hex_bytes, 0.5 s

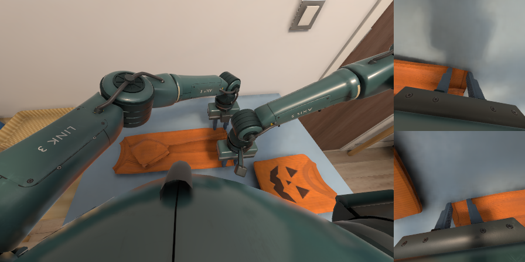R 117 468 225, 0 100 1, -99 0 -11, 34. L 99 469 394, 1 100 0, 99 -1 10, 34. Base. Head -6 52. Camera 488, 0 78 62, 100 0 0

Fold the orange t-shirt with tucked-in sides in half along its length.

7FE801843800800800B1A80080283C800800800B11800800800800800
